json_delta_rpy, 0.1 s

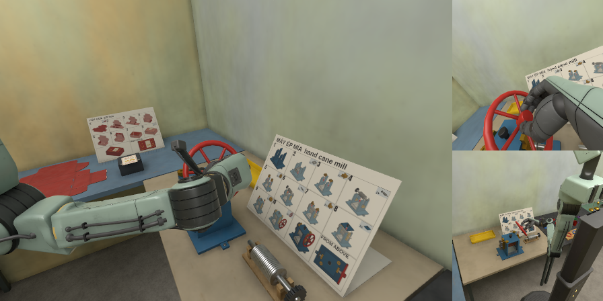R 519 -19 272, 13 90 -41, 99 -12 4, 21, tips 15 32 148, 31 70 149, 11 76 150, -13 51 68. Base. Camera 261 -510 553, 47 79 -38, 83 -54 -10

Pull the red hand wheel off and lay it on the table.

{"arm": {"position": {"x": 3.6, "y": 12.2, "z": 14.4}, "rotation": {"roll": -4.4, "pitch": 0.0, "yaw": -0.2}, "grip": 0.06}}
